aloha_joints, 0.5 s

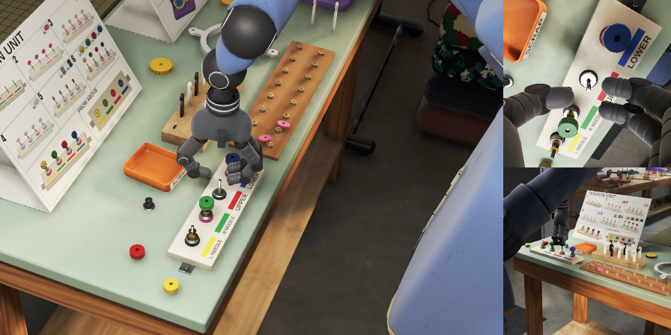R joints 125 9 -111 118 -60 23 -16, 568 111 930, 1 0 -100, -81 -58 -1, 27, tips 0 -25 158, 15 25 160, -15 24 160. Torso joints 543. Base. Camera -86 1071 2071, 37 -62 -69, -82 -56 6
[2.190, 0.153, -1.943, 2.067, -1.050, 0.405, -0.286, 0.18, 0.000, -0.025, 0.158, 0.015, 0.025, 0.160, -0.015, 0.024, 0.160, 0.543, 0.000, 0.000, 0.000]

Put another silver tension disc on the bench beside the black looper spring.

[2.137, 0.138, -1.982, 2.074, -1.023, 0.341, -0.280, 0.18, 0.000, -0.026, 0.159, 0.015, 0.024, 0.160, -0.015, 0.024, 0.160, 0.544, 0.000, 0.000, -0.001]
